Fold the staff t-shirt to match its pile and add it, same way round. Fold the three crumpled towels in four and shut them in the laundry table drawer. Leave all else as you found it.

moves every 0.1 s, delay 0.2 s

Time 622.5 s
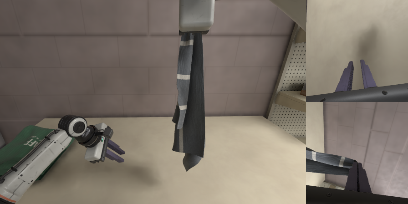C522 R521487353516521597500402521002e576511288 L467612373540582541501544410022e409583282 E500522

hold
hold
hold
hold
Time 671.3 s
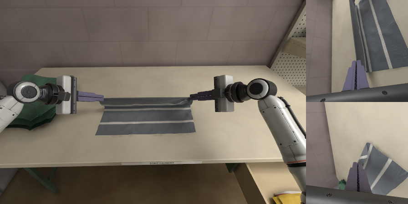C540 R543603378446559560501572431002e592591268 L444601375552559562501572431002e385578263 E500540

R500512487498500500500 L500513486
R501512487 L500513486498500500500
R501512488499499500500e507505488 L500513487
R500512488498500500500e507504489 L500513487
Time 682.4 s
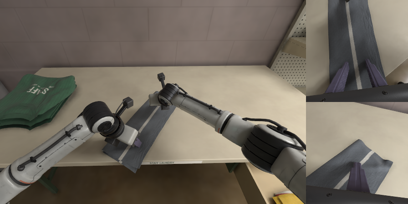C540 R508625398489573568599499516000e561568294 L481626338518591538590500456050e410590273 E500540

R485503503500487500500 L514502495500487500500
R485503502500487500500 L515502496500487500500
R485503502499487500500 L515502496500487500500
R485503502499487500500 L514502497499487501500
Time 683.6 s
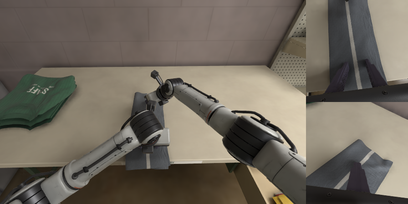C540 R492625400460573556581499559000e549563295 L495626334499591542600500501050e433594276 E500540

hold
R502486498500500500540 L497485498499500500494
R505472494500500500540 L495471496500501501500
R510475488503497497540e539499501 L492475498503506503500
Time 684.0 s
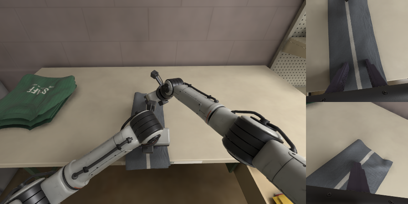C540 R493623400460573555581499559000e552564295 L495623334499591542600500501050e433594277 E500540

R511489481506493495540e542504497 L489489500505512505500
R511498479507492494534 L488496502506515505500
R511499478507492494500 L488498502506515505500
R511496478507491495500 L488497502506515506500
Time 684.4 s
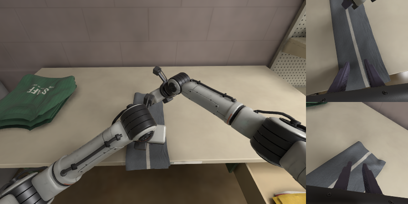C540 R497617393461572558576489564044e570565294 L490617334501588548599507486044e427591278 E500540

R511497478507491495500 L488497502507515506500
R511497479507492494500 L488497502507515505500
R511497478507492494500 L488497501506515505500
R511497478507492494500 L488497501506515506500
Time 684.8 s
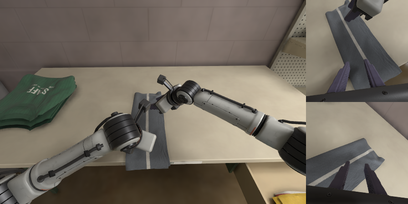C540 R502615383460568561566475571044e583568290 L485615334506583556592517465044e415590276 E500540

R511497479507492494500 L489497501507515506500
R511498479506492494500 L489497501507515505500
R511498478506492494500 L488496501506515505500
R511497478507492494500 L488496501506515505500e472486491
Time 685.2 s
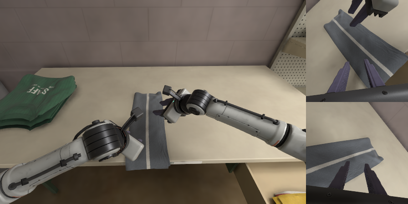C540 R507614373459565563554462575044e594568284 L480614335513577562579529447044e403586272 E500540

R511497479507492494500 L489497501507515505500e472486489
R511497479507492494500 L489497501507515505500e474486487
R511497479507492494500 L489497500506515506500
R511497478507492494500 L489497500506515506500
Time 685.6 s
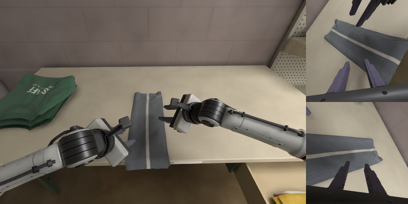C540 R511612365457563565543451576044e602568280 L476612335521573565565540435044e394582269 E500540

R511497478507492494500 L489497501507514505500
R511497479507492494500 L489497500507515505500
R511498479507492494500 L489497500506515505500
R511497478507492495500 L489496500506515505500
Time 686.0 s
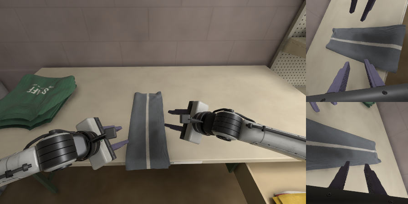C540 R517611354455559567526437573044e613566271 L470611335531568567542553427044e381573261 E500540

R511497478507492495500e518490483 L489497500507515505500
R511497478507492494500 L489497500507515505500
R511497479507492494500 L489497500506515506500
R511497479507492494500 L489497499506515506500
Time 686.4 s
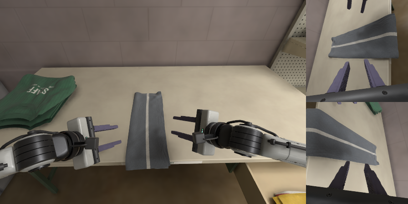C540 R522609344452556567511428568044e620562263 L465609335541564565520563425044e372565254 E500540

R510498480507492494500 L490498499506514505500
R506499487 L493498500504508503500
hold
R500500500500500500500 L500500500500501500500
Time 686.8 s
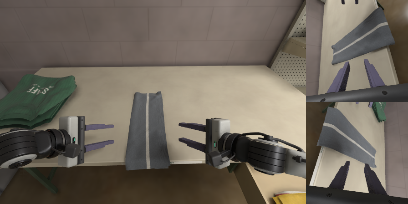C540 R526608336449554567499421562044e626559256 L461608335548562562502570429044e368558249 E500540

hold
hold
hold
B491500500
B476500500
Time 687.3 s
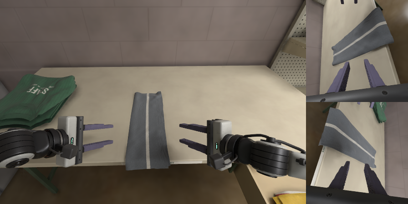C540 R526608336449554567499421562044e626559256 L461608335549562561501570429044e368558249 E500540

B463500500
L500498498 B460500500
B468500500
B484500500
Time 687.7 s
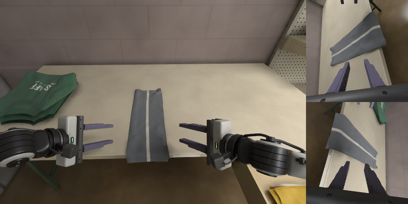C540 R526608336449554567499421562044e626559254 L461608335549562561501570429044e368558247 E500540

hold
hold
hold
hold
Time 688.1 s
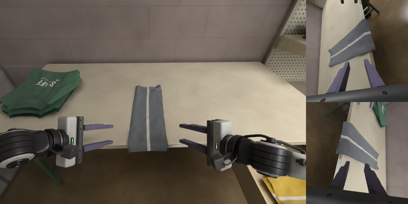C540 R526608336449554567499421562044e626559256 L461608335549562562501570429044e368558249 E500540

hold
hold
R498504495505501500500 L502504495507499501500
R495507489510502499500 L505508490513498502500
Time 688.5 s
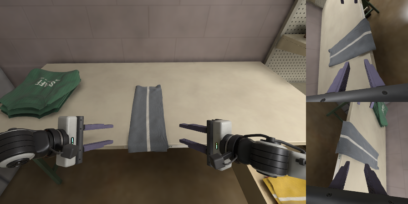C540 R526608336449554567499421562044e626559256 L461608335549562561501570429044e368558249 E500540

R494508487511502499500 L507508487515498501500
R494508488512502499500 L508508487516498501500
R494508488512502499500 L508508487517498501500
R494507487512502500500 L507507488517498502500
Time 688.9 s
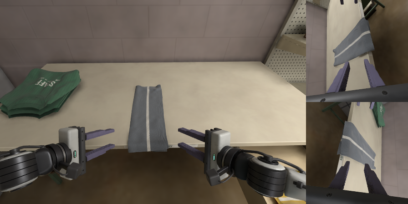C540 R524611332451545575499414551044e624569251 L463611331546551573501582443044e369566243 E500540

R494507487512502500500 L506506488516498502500
R494508489512502499500 L506507488516498502500
R493512494512503499500 L508511493515497501500
R492516498513504500500 L509515499514496501500
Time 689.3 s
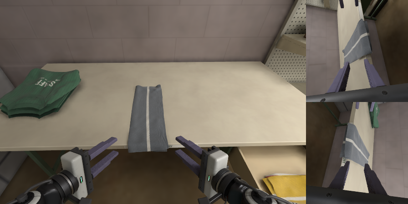C540 R521615326454531583500406535044e621579244 L466615325543532584501593464044e373579232 E500540

R492517501513505500500 L509517502514495501500
R491517501513505499500 L509518501513495501500
R491517500514504499500 L510517500513496502500
R491518499513504500500e475522498 L510517500514496502500
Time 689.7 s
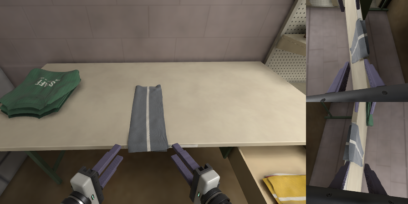C540 R518621325460514590501401516044e611592239 L470622324537514592502599484044e385594224 E500540

R491518499513505500500 L510517500513496501500
R492515500512504499500 L509515500512496501500
R494509499507502499500 L506509499508497501500
hold
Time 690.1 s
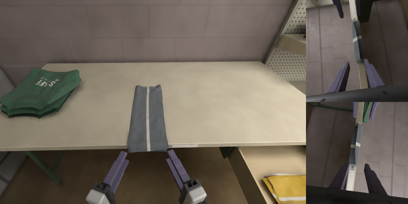C540 R514629325466496594501400496044e600602238 L474629324531496595500600504044e397603224 E500540

R500500500500500500500
hold
L500500501
hold
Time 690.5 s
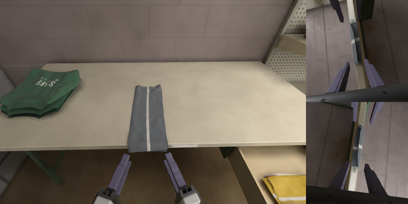C540 R513631325467492594500400491044e598603239 L475631324529491595500600509044e398604224 E500540

hold
R498500506 L502500506
R497500511 L504500511
R496500513 L504500513
R496500513 L504499513500501500500
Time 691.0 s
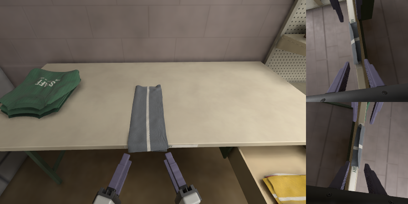C540 R512631327467492594500400491044e597603240 L476631326529491595500600509044e400605226 E500540

R496500513 L505499513
R496500513 L504500512
R498500508 L503500508499500500500
hold
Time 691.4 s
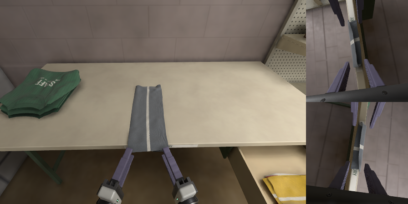C540 R511631332467492594500400491044e595603243 L478631332530491595500600509044e402606229 E500540

hold
hold
hold
hold
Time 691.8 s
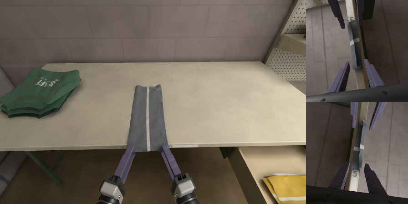C540 R510631334467492594500400492044e594603243 L479631333530492595500600508044e402606229 E500540

R500499500
R500497499 L499498499
R500495499500501500500 L499496499
R500495499 L499496499
R500495499 L500496499
R500496498 L500496498
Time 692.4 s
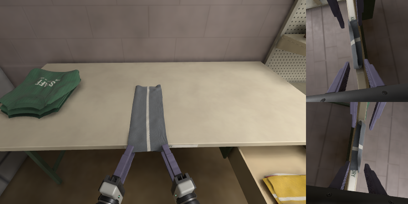C540 R510629333468492594500400492044e595603243 L478629333530492595500600508044e401606229 E500540

R500496497 L500495497
R501495497 L500495497
R501495497 L500495497
R500496497 L500495497
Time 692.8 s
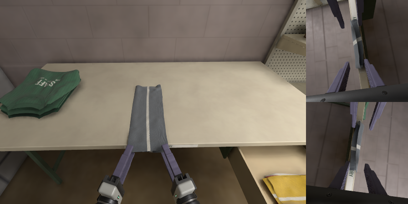C540 R510627332468492594500400492044e596603242 L478627332530492595500600508044e401605228 E500540

R499495498 L501495498
R500494499 L501495498499500500500
R500495498499500500500 L500495498
R500495498 L500495498499500500500
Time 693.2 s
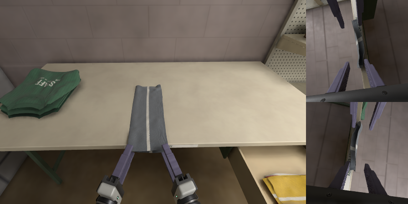C540 R510625331468492594500400492044e597603241 L478625330530493595500600508044e400605226 E500540

R500496499499500500500 L499496500
R500496501 L500496501499500499500
R500496501499500500500 L500496501
R500496501498500500500 L500496501499500500500
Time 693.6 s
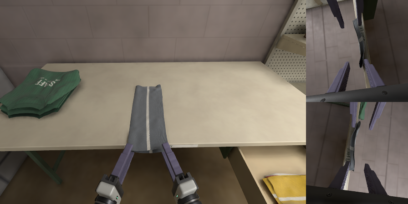C540 R510623331468494595500400493044e598602241 L478623330530494595500600506044e399604226 E500540

R500498503 L500497503
R500499505 L500499505499500500500
R500499506499500500500 L500499506499500500500
R500499506 L500499506499500500500
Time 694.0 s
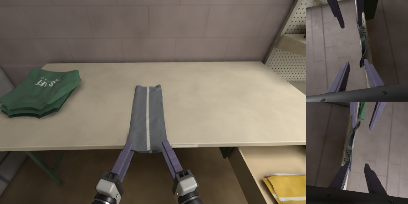C540 R510622332468495595500400495044e598602241 L478622331530495595500600505044e399604226 E500540

R500499505 L500499505
hold
hold
R500500500500500500496 L499500500499500500496
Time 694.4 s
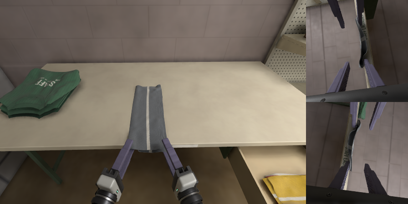C540 R510621334468496595500400496044e598602242 L478622333530496595500600504044e399604227 E500540

hold
L500500500
L501500500501500500496
Le499499503
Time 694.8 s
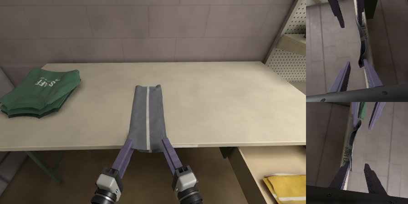C540 R510621334468496595500400496044e598602242 L478622333530497595500600503040e399604227 E500540

L500500500500500500496
hold
R499500500500500500496 L500500500500500500496
hold
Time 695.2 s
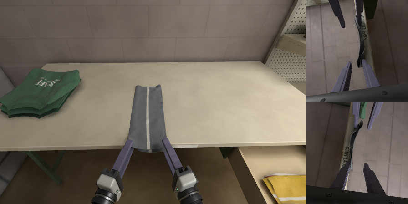C540 R510622334468496595500400496040e598602242 L478622333530497595500600504032e399604227 E500540

R500500500499500500496 L500500500500500500496
hold
R501500500500500500496 L500500500500500500496
hold
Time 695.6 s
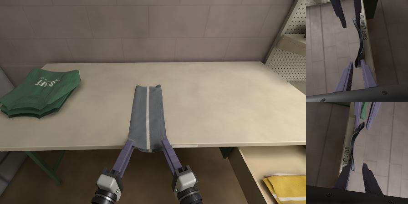C540 R510622334468497595500400497032e598602242 L478622333530496595500600504024e399604227 E500540

R500500500500500500496 L500500500500500500496
hold
R500500500500500500496 L500500500500500500496
hold
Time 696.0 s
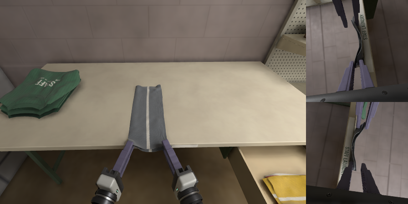C540 R510622334468497595500400497024e598602242 L478622333530496595500600504016e399604227 E500540

R500500500500500500496 L500500500500500500497
hold
R500500500500500500496 L500500500500500500497
hold
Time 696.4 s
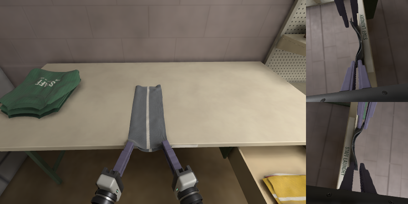C540 R510622334468497595500400497016e598602242 L478622333530496595500600504008e399604227 E500540

R500500500500500500497
hold
R500500500500500500497
hold
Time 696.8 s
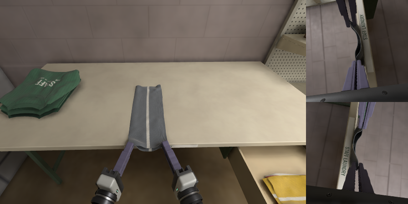C540 R510622334468497595500400497008e598602242 L478622333530496595500600504003e399604227 E500540

R500500500500500500497
hold
hold
R500500500500500500506
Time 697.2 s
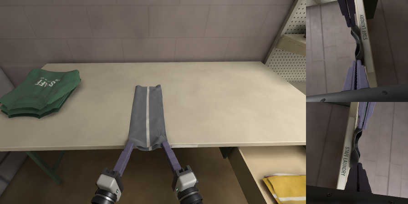C540 R510622334468497595500400497002e598602242 L478622333530496595500600504003e399604227 E500540

L500501500
R500501500 L500502500
R500502500 L500502500
R500502500 L500502500
R500502500 L500502500
R500502500 L500502500
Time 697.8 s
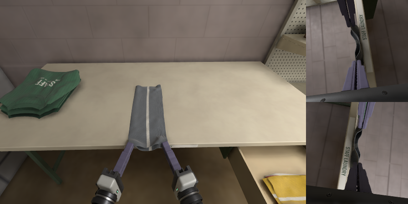C540 R510622334468497595500400497002e598602242 L478622333530496595500600504003e399604227 E500540

R500503499 L500502500
L500502499
R500502500 L500502499
R500502501 L500502500
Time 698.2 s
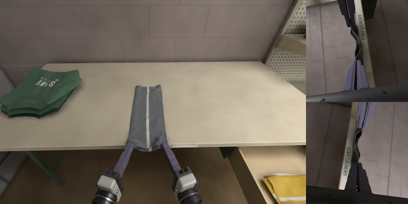C540 R510623334468497595500400497002e598602242 L478623333530496595500600504003e399604228 E500540

R500502500 L500502500
R500502500 L500502500
R500502500 L500502500
R500502500 L500502500
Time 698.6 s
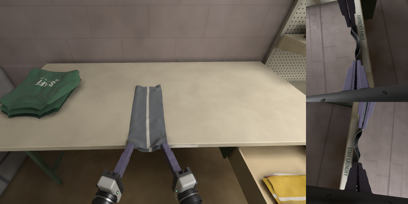C540 R510624334468497595500400497002e597602242 L478624333530496595500600504003e399604228 E500540

R500502500 L500502500
R500502500 L500502500
R500502500 L500502500
R500502500 L500502500
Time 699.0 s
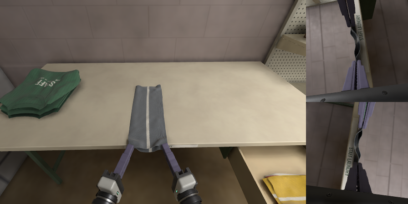C540 R510625334468497595500400497002e597602242 L478625333530496595500600504003e400605228 E500540

R500502500
hold
hold
hold
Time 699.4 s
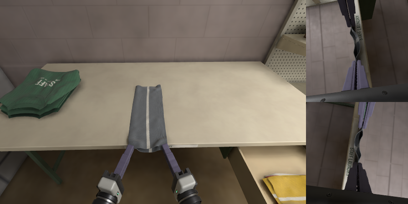C540 R510626334468497595500400497002e597602242 L478626333530496595500600504003e400605228 E500540

hold
R500493501497498500490 L499494501496503500500
R500487501493496500500e516488506 L499488502492507500500
R500484501491495499500 L500485502490509500500
R500484501491495499500 L500484502490509500500
R500483502490497500500 L500482502490505499500
